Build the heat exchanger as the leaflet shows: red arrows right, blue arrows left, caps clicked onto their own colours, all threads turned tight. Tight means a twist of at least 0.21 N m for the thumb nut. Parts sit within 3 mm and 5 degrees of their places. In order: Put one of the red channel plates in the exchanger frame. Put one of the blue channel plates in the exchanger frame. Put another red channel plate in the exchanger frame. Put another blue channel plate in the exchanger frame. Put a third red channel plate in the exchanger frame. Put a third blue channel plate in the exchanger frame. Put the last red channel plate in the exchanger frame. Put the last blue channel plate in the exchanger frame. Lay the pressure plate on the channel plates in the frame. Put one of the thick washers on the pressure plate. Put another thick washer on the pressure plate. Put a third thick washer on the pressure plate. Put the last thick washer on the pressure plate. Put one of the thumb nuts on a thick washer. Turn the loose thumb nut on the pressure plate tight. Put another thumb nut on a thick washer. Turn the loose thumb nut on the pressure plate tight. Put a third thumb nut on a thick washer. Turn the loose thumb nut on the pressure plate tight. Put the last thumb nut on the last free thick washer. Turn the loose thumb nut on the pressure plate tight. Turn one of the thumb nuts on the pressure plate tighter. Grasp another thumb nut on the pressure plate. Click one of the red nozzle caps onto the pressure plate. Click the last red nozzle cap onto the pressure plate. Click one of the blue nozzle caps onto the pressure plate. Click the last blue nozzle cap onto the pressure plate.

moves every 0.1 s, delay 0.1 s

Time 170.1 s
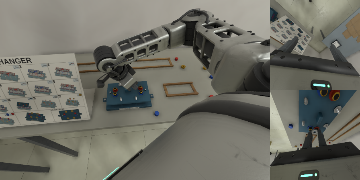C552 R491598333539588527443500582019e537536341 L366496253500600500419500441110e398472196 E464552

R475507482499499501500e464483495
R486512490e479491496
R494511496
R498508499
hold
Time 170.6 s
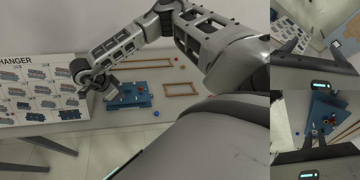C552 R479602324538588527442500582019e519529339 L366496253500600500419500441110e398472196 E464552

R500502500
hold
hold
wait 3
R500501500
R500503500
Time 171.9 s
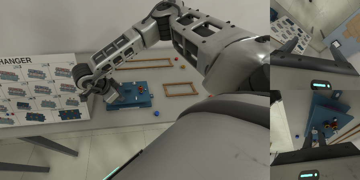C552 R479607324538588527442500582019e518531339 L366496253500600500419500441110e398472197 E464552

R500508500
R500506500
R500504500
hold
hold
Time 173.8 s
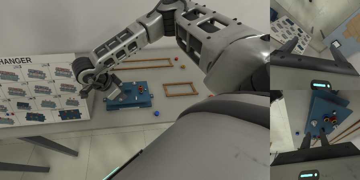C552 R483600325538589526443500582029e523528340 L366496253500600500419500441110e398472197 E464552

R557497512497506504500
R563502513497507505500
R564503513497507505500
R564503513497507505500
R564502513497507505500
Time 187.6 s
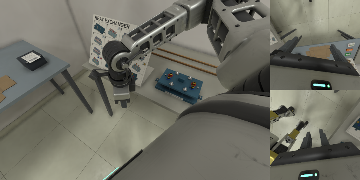C552 R489597312500600500490500599030e551522343 L371497254500600500419500441110e403474198 E464552

B558499487
B563499485
R500500501 B566499484
B568499483
B569499484
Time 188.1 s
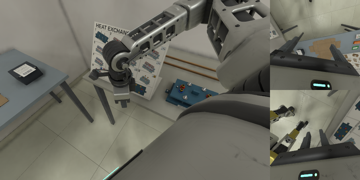C552 R488604313500600500491500600030e550528342 L369503256500600500419500442110e401480199 E464552

L500500500 B568499484
B565499484
B561499485
B556499487
B550499488
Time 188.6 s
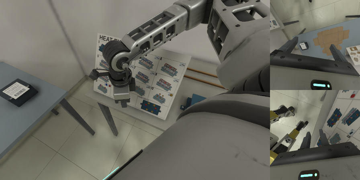C553 R488598312500600500492500600030e551522341 L369498256500600500418500443110e400474199 E464552

B542500490
B533500492
B523500494
B513500497
hold
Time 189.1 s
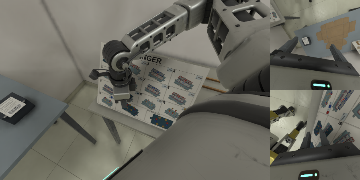C552 R488598310500600500489500599030e550522340 L370498251500600500420500440110e403474195 E464552

hold
hold
hold
hold
R500493500500502500516
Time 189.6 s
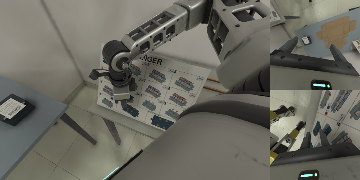C552 R488598310500600500489500599030e550522340 L371497250500600500420500440110e403474194 E464552

R500483500500505500500
R500469500500510500500
R500456500500515500500
R500443500500519500500
R500436500500521500500e508469492
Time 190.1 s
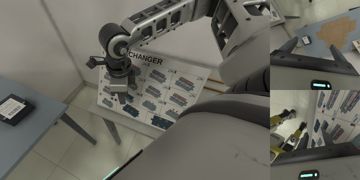C552 R488585309500600500503500600046e552516339 L371497250500600500420500440110e403474194 E464552

R501436502500522500500e508468490
R504439505500523500500e510472489
R512450513499523499500
R520464524499522499500
R530480537500522500500
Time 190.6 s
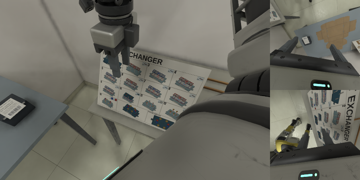C552 R490553312500600500543500590046e559503334 L371497250500600500420500440110e403474194 E464552

R537492546500522500500
R541499550500522500500
R543501552500522499500
R543501553501522499500e529515487
R543502552501522499500
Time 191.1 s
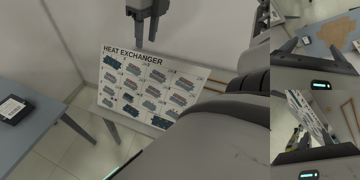C552 R509547336499600499575501566046e579511329 L371497250500600500420500440110e403474194 E464552

R539508548501523499500
R533518541500522499500
R523533529500522499500
R514547518501522499500
R506558509501522500500
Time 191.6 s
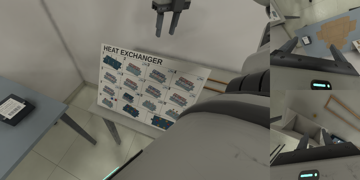C552 R527555358500600499596501530046e588518324 L371497250500600500420500440110e403474194 E464552

R502565503501522500500
R500568501501522500500
R500567500501522500500e498507501
R500566500500522500500
R500563500500521500500
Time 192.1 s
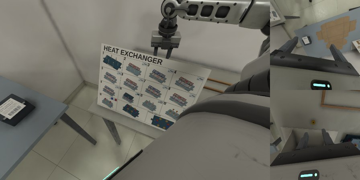C552 R529589361500600500599500488046e590525324 L371497250500600500420500440110e403474194 E464552

R500556499500517500500
R500544500501512500500
R500528500501507500500
R500514500500503501500
R500505500500501501500
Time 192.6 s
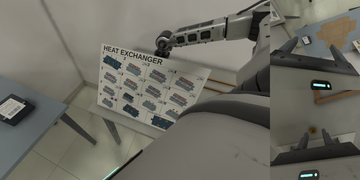C552 R529615360500600500592500462046e585529328 L371497250500600500420500440110e403474194 E464552

R500502500
hold
hold
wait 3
R498502500
R496504499
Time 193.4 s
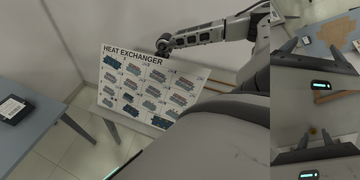C552 R529617360500600500592500461046e585529328 L371497250500600500420500440110e403474194 E464552

R493508497
R492511496
R494514497500501499500
R497515499
R499514500500500500500
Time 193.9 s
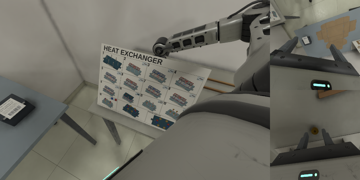C552 R526621359500600500592500461046e581530330 L371497250500600500420500440110e403474194 E464552

R499512500e495501503
R500508500e495499503
R500504500
hold
hold
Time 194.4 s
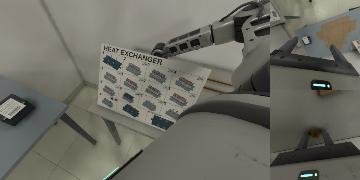C552 R526627359500600500592500460046e579531332 L371497250500600500420500440110e403474194 E464552

R500500500500500500460
R500500500500500500460
R500500500500500500468
hold
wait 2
R501496501500501500500
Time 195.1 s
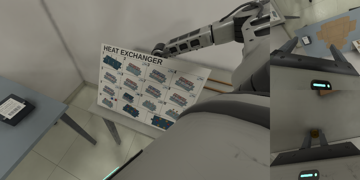C552 R526627359500600500592500460025e578531332 L371497250500600500420500440110e403474194 E464552

R502490503500502500500
R508482510500507500500
R516475517500513500500
R524470527500520500500
R531468534500526500500
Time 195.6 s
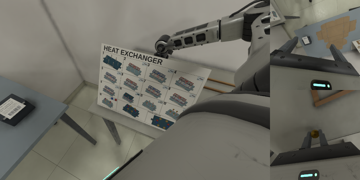C552 R531618364500600500585500448025e582529329 L371497250500600500420500440110e403474194 E464552

R535467538500529500500
R537468539500529500500
R533471536500527500500
R528475531500523499500
R520482522500516499500
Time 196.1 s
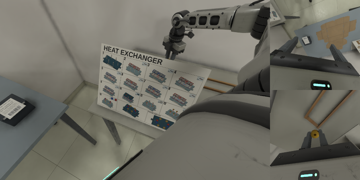C552 R548602384499600500549500413025e587527326 L371497250500600500420500440110e403474194 E464552

R512489513500510500500
R505495506501505500500
hold
hold
hold
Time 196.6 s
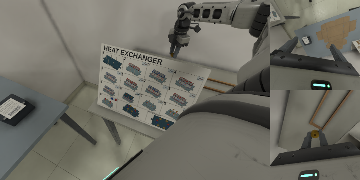C552 R553598389500600500537500407025e586526327 L371497250500600500420500440110e403474194 E464552

B496500504
B484500515
B469499530
R500498498 L502498495 B455498543
B447498552
L501500498 B444498555
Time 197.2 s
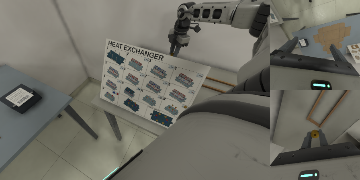C552 R554598386500600500537500407025e587526324 L372497247500600500420500440110e405474190 E464552

R499500500 B447497552
B455498543
R501501501 L500499502 B469499531
B485499516
R500501502 L498502505 B494499504
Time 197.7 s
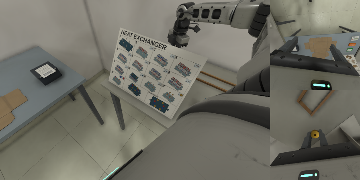C552 R558596392500600500536500407025e591526331 L376496254500600501419500441110e408473198 E464552

B491500499
R501500500 B480501499
B468500500
L502498496 B458500500
B451500500
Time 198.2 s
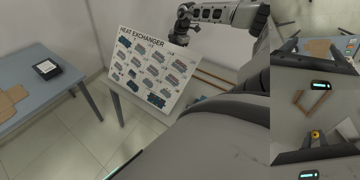C552 R555597387500600500536500407025e588526325 L372497250500600500419500441110e405473193 E464552

B444500500
B438500500
B434500500
B432500500
B431500500
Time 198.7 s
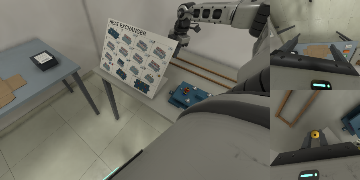C553 R558597385500600500536500407025e590526322 L374497248500600500419500441110e406473191 E464552

B432500500
B434500500
B437500500
B442500500
B449500500
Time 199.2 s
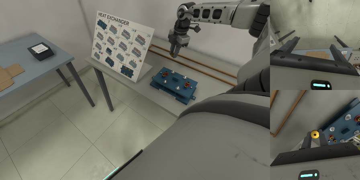C552 R558597386500600500536500407025e591526323 L375496247500600500419500441110e408473191 E464552

B457500500
B465500500
B474500500
B484500500
B495500499
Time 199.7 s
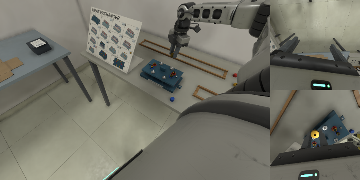C552 R555601389500600500536500407025e587530327 L372500251500600500419500441110e404477195 E464552

B502500493
B507500483
B511500471
R502500500 L501500501 B514500460
B517499450
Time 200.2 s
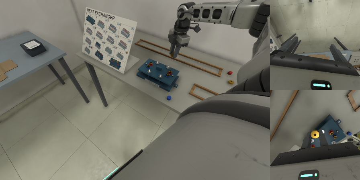C552 R556601390500600500535500406025e588530327 L371500255500600500418500442110e402477198 E464552

R501500500 B521499441
B524498434
R501501500 L500500502 B526498428
B527498424
B528498422
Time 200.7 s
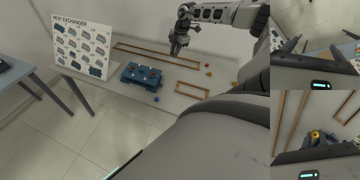C552 R563596387500600500531500405025e592526323 L372496260500600500416500445110e401473202 E464552

B528498421
B528498422
B527498424
B526498429
B523499436
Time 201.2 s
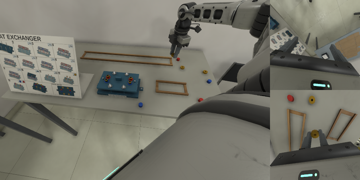C552 R560598385500600500533500406025e590527321 L372497254500600500417500444110e402474196 E464552

B520499443
B517499452
R499499500 L500499498 B514499462
B510500473
B505500484
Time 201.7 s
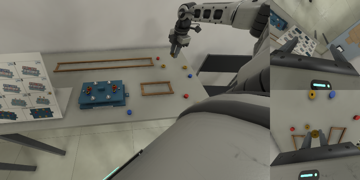C552 R555595386500600500535500406025e586524323 L369495251500600500419500442110e401471194 E464552

R499499499 L500500498
L500500498
R499500500
hold
hold
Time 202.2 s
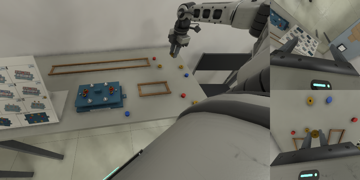C552 R552595386500600500536500407025e585524324 L369495248500600500419500441110e401471192 E464552

hold
R495500497500495500500
R487500494500489500500
R476501489500479500500
R466501485500469500500
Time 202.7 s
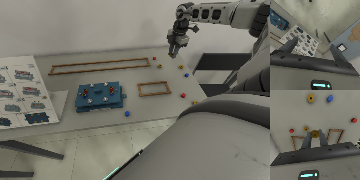C552 R550595385500600500543500410025e585524324 L369495248500600500419500441110e401471192 E464552

R457501481500461500500
R451502478500457500500
R449502476500455500500
R449502476500454500500e480496511
R449502476500454500500e475495513
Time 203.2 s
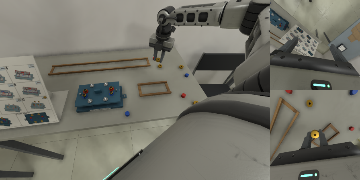C552 R527596374500600500592500460025e579524327 L369495248500600500419500441110e401471192 E464552

R449502477499454500500e472496513
R448502477499454501500e469499513
R448502477500454501500e466498512
R449501476500454500500
R449501476500454500500
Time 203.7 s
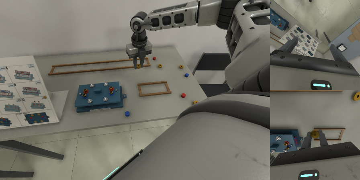C552 R499597362500600500590500544025e563522334 L369495248500600500419500441110e401471192 E464552

R449502477500454500500
R450502477500454501500
R451503477500455501500
R454504479500458500500
R462506483500466500500
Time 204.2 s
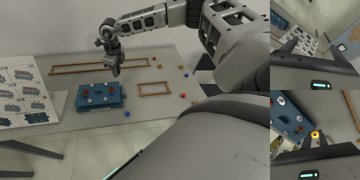C552 R472598349500600500526500597025e541523337 L369495248500600500419500441110e402471192 E464552

R472507487500475500500
R485507493500486501500
R494505498500494501500
R499503500
R499501500
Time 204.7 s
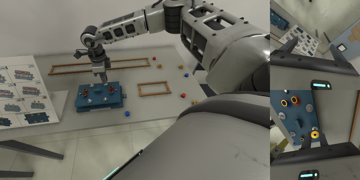C552 R460602343500600500486500599025e529526336 L369495248500600500419500441110e402471192 E464552

hold
R500500500
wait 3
R500501500
R500503500
R500506500
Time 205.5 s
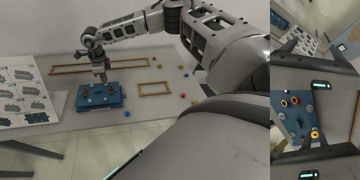C552 R459602343500600500486500599025e528526336 L369495248500600500419500441110e401471192 E464552

R500508501
R500509501
R500509500
R500506500
R500504500
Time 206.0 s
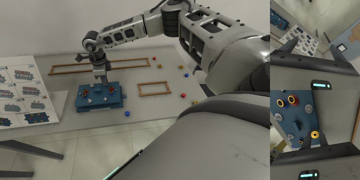C552 R459606343500600500486500599025e528529336 L369495248500600500419500441110e401471192 E464552

hold
hold
hold
R500501500500523500500e497497500
R500501500500546500500
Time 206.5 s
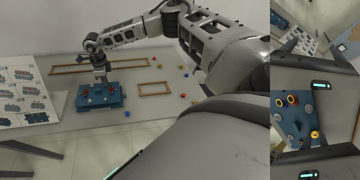C552 R459607343500600500490500599025e527529336 L369495248500600500419500441110e401471192 E464552

R501501500500556500500
R501501501500557500500
R501501501500557500500
R501501501500557500500
R501501501500557500500e498497500
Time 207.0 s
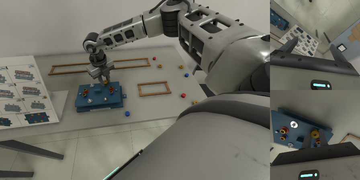C552 R459607343500600500580500560025e527528336 L369495248500600500419500441110e401471192 E464552

R501501501500557500500
R501501501500557500500
R501501501500557500500
R501501501500557500500
R501501501500557500500
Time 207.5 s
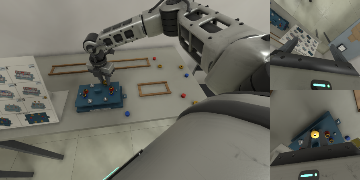C552 R459608343500600500592500461025e527528336 L369495248500600500419500441110e401471192 E464552

R501501500500556500500e499497500
R502501500500553500500
R502501500500534500500
hold
R501501500500502500500
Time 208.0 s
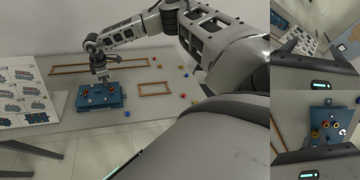C552 R459611350500600500533500406025e526530342 L367498257500600500418500442110e398474200 E464552

hold
R501501500500496500512
R501501500500476500500
R500500500500456500500
R500499500500446500500
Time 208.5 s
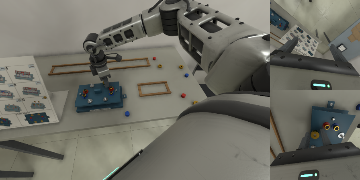C552 R460608343500600500554500416037e527527336 L369495248500600500419500441110e401471192 E464552

R500500500500444500500
R500500500500444500500
R500500500500444500500e499498500
R500500500500444500500
R499500500500444500500
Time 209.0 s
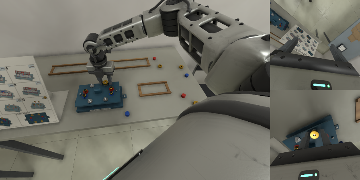C552 R460608343500600500600500503037e527528336 L369495248500600500419500441110e401471192 E464552

R500500500500445500500
R500500500500445500500
R500500500500444500500
R500500500500444500500
R500500500500444500500
